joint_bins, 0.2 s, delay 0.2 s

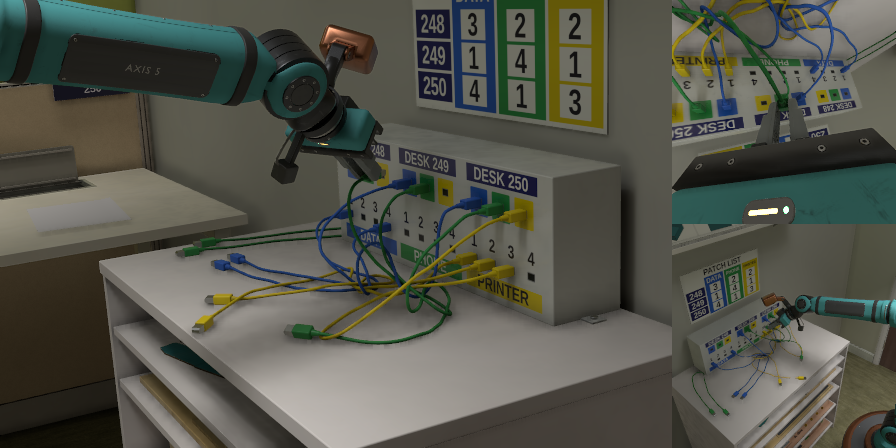R joints 8 -5 107 29 33 -35, 760 -34 186, 74 17 -65, -19 98 4, 14. Camera -194 -963 436, 67 70 -24, 71 -70 -6

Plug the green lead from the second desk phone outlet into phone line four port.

122 136 130 67 122 206 0
